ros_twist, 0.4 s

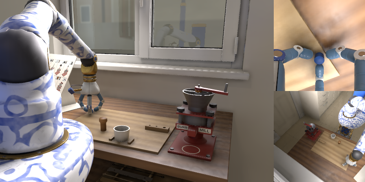R 587 231 11, 0 0 -100, 86 52 0, 30, tips 0 -23 132, 20 11 132, -20 12 132. Camera -244 -387 352, 89 41 -23, 42 -91 0

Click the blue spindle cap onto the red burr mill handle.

twist: {linear: {x: 0.000, y: 0.000, z: -0.002}, angular: {x: 0.00, y: 0.00, z: 0.00}}
gripper: {position: 0.020}
thumb: {thumb_x: 0.000, thumb_y: 0.013, thumb_z: 0.000}
index: {index_x: -0.011, index_y: -0.007, index_z: -0.001}
middle: {middle_x: 0.011, middle_y: -0.008, middle_z: 0.000}
